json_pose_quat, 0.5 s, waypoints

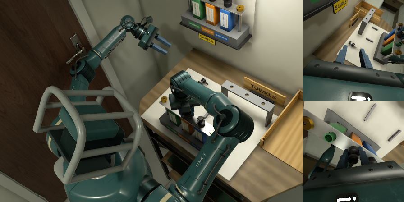R 421 28 181, -1 0 -100, 72 -69 0, 31. L 621 302 231, 27 -77 -57, -94 -33 0, 38. Base. Camera -20 -464 1203, 32 51 -80, 66 -72 -20
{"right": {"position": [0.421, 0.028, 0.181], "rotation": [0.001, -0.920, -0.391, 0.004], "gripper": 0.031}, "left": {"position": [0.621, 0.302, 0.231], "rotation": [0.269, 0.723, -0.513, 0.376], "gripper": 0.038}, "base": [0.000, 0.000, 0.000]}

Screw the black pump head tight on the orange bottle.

{"right": {"position": [0.423, 0.028, 0.182], "rotation": [-0.004, -0.988, 0.154, 0.002], "gripper": 0.022}, "left": {"position": [0.621, 0.302, 0.230]}}
